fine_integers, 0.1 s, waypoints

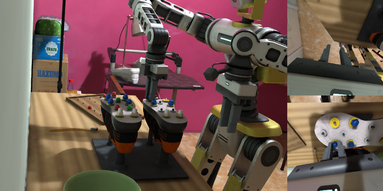R 351 -56 989, 0 0 -100, -10 100 0, 16. L 330 359 1047, 0 0 -100, -14 -99 0, 30. Base. Camera 892 1043 1350, -41 -87 -28, -91 39 12
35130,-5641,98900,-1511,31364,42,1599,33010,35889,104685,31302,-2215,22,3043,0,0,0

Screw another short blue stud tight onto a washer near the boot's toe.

35073,-5653,98963,3017,31258,33,0,32991,35928,104720,31308,-2215,17,3043,32,0,4
